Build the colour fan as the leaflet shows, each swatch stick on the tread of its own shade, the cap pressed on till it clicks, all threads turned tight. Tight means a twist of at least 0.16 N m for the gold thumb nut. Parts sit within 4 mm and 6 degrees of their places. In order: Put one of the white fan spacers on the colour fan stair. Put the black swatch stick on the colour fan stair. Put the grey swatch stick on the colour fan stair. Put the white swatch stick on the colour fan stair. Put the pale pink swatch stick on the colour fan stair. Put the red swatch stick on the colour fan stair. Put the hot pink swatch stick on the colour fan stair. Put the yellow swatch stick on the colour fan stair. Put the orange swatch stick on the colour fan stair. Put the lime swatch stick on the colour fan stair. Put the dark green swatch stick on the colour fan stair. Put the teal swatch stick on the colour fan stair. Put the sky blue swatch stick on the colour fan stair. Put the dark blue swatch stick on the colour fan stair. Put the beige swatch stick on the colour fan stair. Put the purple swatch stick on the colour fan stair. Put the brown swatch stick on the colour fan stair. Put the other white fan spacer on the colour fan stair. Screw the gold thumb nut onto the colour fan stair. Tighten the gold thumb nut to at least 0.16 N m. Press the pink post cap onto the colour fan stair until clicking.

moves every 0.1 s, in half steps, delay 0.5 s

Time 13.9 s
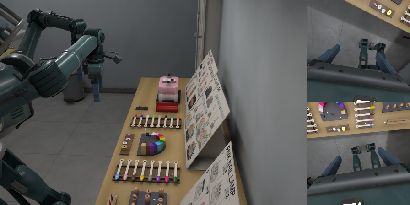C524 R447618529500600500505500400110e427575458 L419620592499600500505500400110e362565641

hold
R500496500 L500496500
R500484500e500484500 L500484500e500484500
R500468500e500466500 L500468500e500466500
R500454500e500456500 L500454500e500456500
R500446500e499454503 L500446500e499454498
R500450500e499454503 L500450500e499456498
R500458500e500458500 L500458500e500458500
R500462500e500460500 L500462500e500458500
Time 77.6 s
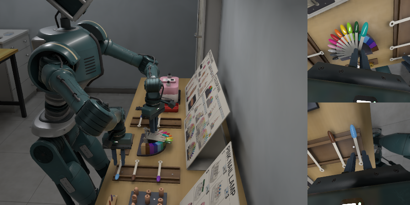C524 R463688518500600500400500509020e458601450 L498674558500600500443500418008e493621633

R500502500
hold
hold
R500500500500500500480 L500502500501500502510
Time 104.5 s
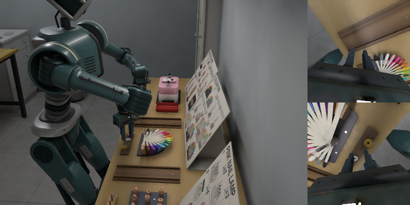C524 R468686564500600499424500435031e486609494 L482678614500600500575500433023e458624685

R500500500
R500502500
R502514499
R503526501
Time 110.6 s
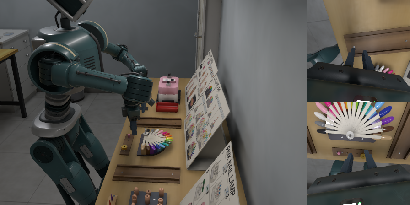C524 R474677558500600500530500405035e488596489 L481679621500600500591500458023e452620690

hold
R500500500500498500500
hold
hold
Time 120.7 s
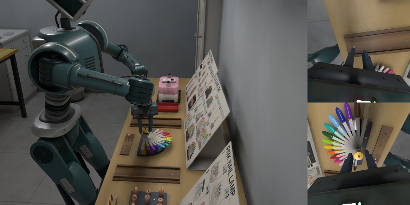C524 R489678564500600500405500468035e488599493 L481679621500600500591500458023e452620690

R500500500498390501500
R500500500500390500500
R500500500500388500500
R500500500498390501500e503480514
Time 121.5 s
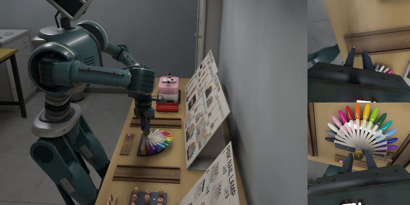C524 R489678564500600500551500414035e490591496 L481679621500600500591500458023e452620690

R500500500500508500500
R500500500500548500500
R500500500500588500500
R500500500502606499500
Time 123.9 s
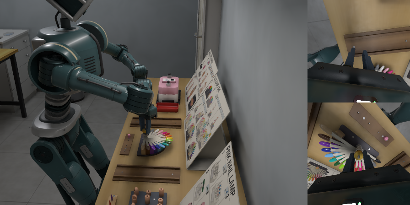C524 R488678565500600500436500577025e487605492 L481679621500600500591500458023e452621690

R500500500502610499500
R500500500500612500500
R500500500500604500510e489522500
R500500500500564500500
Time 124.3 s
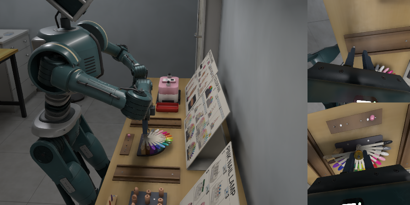C524 R488678565500600500515500599025e485610491 L481679621500600500591500458023e452620690

R500502500500522500500
R498502501
R498500501500500500500
hold
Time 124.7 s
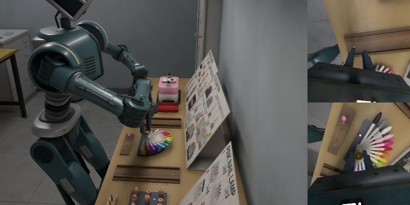C524 R489678565500600500583500556025e482617490 L481679621500600500591500458023e452620690

R500500500
hold
hold
R500500500500450500500
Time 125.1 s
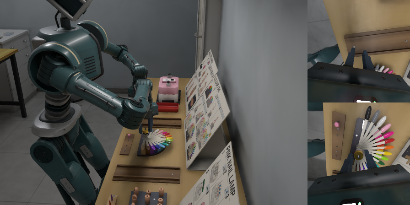C524 R488678565500600500592500539035e481618490 L481679621500600500591500458023e452620690

R502500499500400500500
R502498499500382500500
R500500500500382500500
R498500501500382500500
R500500500500382500500
R500500500500380500500e513466506
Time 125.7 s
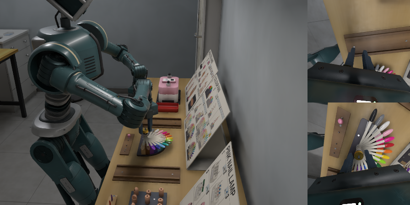C524 R488678565500600500579500561035e482618490 L481679621500600500591500458023e452620690

R500500500498380501500
R500498500498382501500
R500500500500382500500
R500500500500382500500
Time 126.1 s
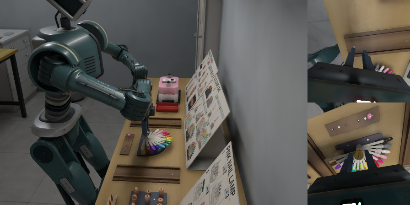C524 R488678565500600500502500600035e484611491 L481679621500600500591500458023e452620690

R500500500500382500500
R500500500500382500500
R500500500498382501500
R500500500498380501500
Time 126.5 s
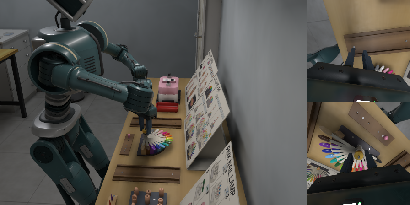C524 R489678564500600500423500564035e487605492 L481679621500600500591500458023e452621690

R501500502500382500500e506474509
R500500500500382500500
R500498500498382501500
R500500500498382501500
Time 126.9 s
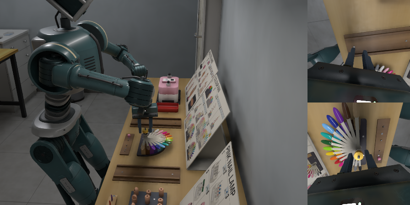C524 R488678564500600500402500480035e488600493 L481679621500600500591500458023e452620690

R502500499500380500500
R500500500500380500500
R500500500498380501500
R499500498497382499500
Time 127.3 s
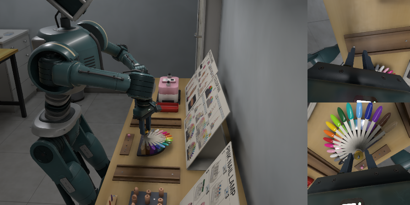C524 R488678564500600500454500411035e489595495 L481679621500600500591500458023e452620690

R500500500500390500465
R500500500500430500500
hold
hold
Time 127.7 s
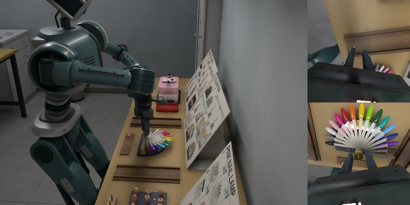C524 R488678564500600500541500409035e490592496 L481679621500600500591500458023e452620690

R502500499500508500500
R502500499500550500500e500502500
R502500499500594500500
R502500499500616500500
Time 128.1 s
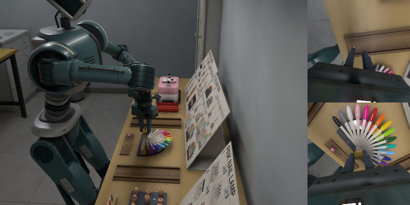C524 R488678564500600500588500452026e490589497 L481679621500600500591500458023e452620690

R502500499500620500500
R502500499502620499500
R502500499502618499500
R502500499502618499500e497512493
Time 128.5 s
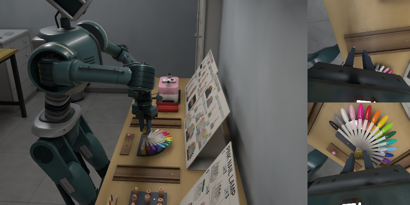C524 R488678564500600500573500431025e490589497 L481679621500600500591500458023e452621690

R502500499502620499500
R502500499502618499500
R502500499502618499500
R502500499502618499500
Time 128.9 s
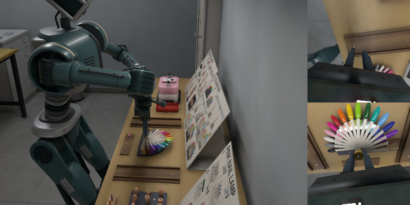C524 R488678564500600500492500400025e490593496 L481679621500600500591500458023e452621690

R502500499502620499500
R502500499502620499500
R500500500499618498500e496518495
R500500500499618498500
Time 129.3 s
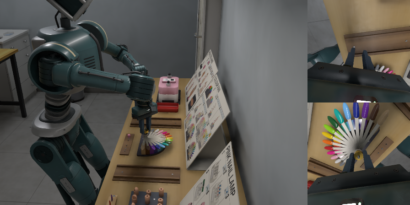C524 R488678564500600500417500444025e489596495 L481679621500600500591500458023e452620690

R500500500502620499500
R500500500502620499500
R500500500500618500500
R500500500500618500500
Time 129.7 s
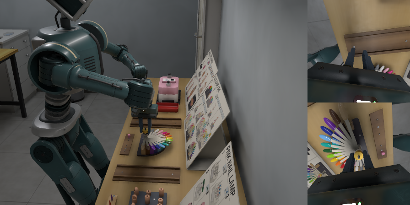C524 R488678565500600500404499530025e488602492 L481679621500600500591500458023e452620690

R500500500500620500500e491524499
R500500500500620500500
R500500500502618499500
R500500500502618499500
